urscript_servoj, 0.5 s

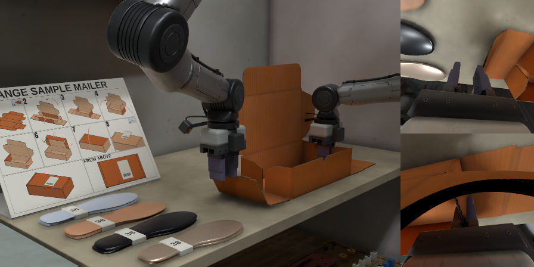R joints -12 17 -28 99 9 -80 15, 268 -180 836, 0 0 -100, 25 -97 0, 3. L joints -13 47 -51 118 16 -72 73, 159 239 883, 0 0 -100, 25 -97 0, 29. Torso joints 597. Base. Camera -761 857 1193, 84 -51 -20, -52 -85 -1
servoj([-0.2079, 0.3015, -0.4915, 1.7243, 0.1631, -1.3979, 0.2694]) # right
rq_move(248) # right
servoj([-0.2334, 0.8257, -0.8968, 2.0608, 0.2854, -1.2565, 1.2771]) # left
rq_move(175) # left
set_torso([0.597])
set_base([0.000, 0.000, 0.0000])

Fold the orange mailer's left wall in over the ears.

servoj([-0.2077, 0.2989, -0.4941, 1.7213, 0.1610, -1.3958, 0.2701]) # right
rq_move(255) # right
servoj([-0.2639, 0.8497, -0.8880, 1.8590, 0.3415, -0.9680, 1.1955]) # left
set_base([0.000, 0.000, 0.0001])
